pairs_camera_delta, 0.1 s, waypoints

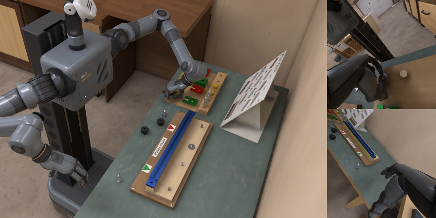R -329 232 1161, -6 71 70, 99 11 -2, 96, tips 17 -13 122, 29 106 123, 6 107 125, -18 107 121. L 48 -58 1750, -6 72 70, 100 4 4, 13, tips 17 -25 108, 26 -65 109, 6 -44 74, -13 -41 66. Camera 1179, 6 -71 -70

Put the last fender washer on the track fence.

R: position x=+0 y=+0 z=+0 thumb thumb_x=+0 thumb_y=+0 thumb_z=+0 index index_x=+0 index_y=+0 index_z=+0 middle middle_x=+0 middle_y=+0 middle_z=+0 ring ring_x=+0 ring_y=+0 ring_z=+0 | L: position x=+1 y=-7 z=-7 rotation rx=+0.7 ry=+0.1 rz=-0.1 grip=-13 thumb thumb_x=+1 thumb_y=-3 thumb_z=-1 index index_x=+0 index_y=+5 index_z=-1 middle middle_x=+0 middle_y=+0 middle_z=-3 ring ring_x=+0 ring_y=+0 ring_z=-3
